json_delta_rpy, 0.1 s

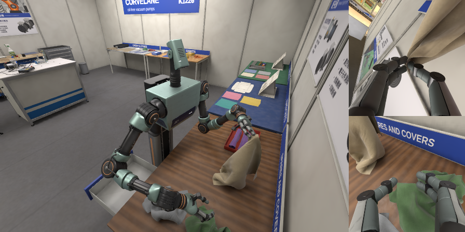R 502 -263 940, 52 63 -58, 77 -64 0, 40, tips 0 -29 146, 12 28 147, -12 28 146. L 522 62 1198, 64 -76 -1, 58 49 -65, 0, tips 0 10 146, 12 -5 147, -12 -6 147. Base. Camera 652 -645 1716, -57 61 -55, 73 68 -2

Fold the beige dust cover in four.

{"right": {"position": {"x": -0.6, "y": 0.0, "z": 0.3}, "grip": 0.31}, "left": {"position": {"x": -0.9, "y": -0.1, "z": 0.4}}, "base": {"forward": -13.6, "left": -2.7, "turn_left": 0.4}}
